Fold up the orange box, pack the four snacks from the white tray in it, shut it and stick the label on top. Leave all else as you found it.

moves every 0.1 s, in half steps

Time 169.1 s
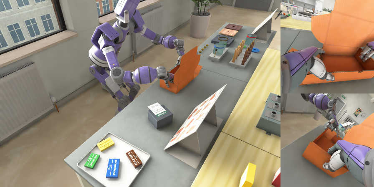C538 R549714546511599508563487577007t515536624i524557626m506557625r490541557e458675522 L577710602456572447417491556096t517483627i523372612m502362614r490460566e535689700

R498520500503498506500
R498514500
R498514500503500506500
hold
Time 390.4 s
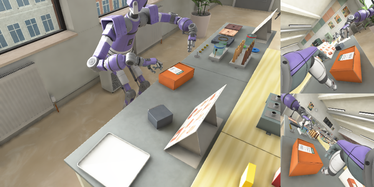C538 R526683551550587507586450513035t515522624i523572625m506572625r490540566e413674560 L598683624490587451517550585089t515505625i523401625m507401625r490460566e574649731

done
